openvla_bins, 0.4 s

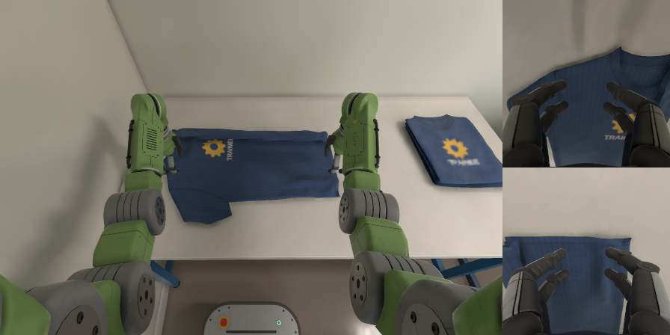R 297 -21 869, 0 57 82, 0 82 -57, 57, tips 18 -36 146, 18 36 147, -18 37 147, -18 -36 147. L -279 -18 867, 0 56 83, 0 -83 56, 58, tips 18 37 147, 18 -37 146, -18 -36 147, -18 37 147. Base. Head 0 56. Camera 786, 0 -56 -83

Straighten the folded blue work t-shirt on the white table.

125 149 159 128 128 128 116 128 128 128 128 128 128 128 128 128 128 128 128 126 150 159 128 128 128 117 128 128 128 128 128 128 128 128 128 128 128 128 128 128 128 128 128
